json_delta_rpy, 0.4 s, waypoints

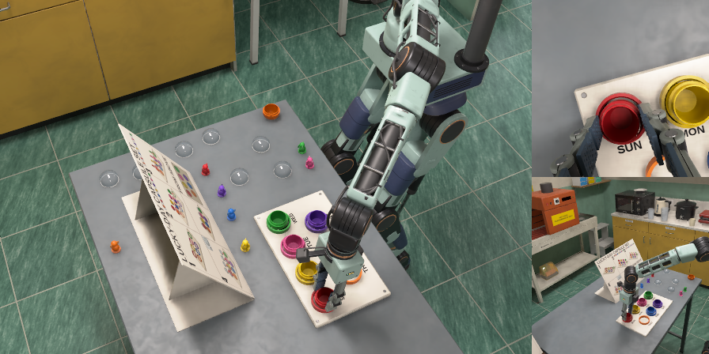R 532 491 850, 12 -1 -99, 0 -100 1, 46. Base. Camera 955 1077 2160, -26 -57 -78, -90 43 0

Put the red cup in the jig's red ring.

{"arm": {"position": {"x": 0.0, "y": 0.1, "z": -0.9}, "rotation": {"roll": 0.1, "pitch": 0.0, "yaw": 0.0}, "grip": 0.43}, "base": {"forward": 0.0, "left": -0.2, "turn_left": 0.0}}
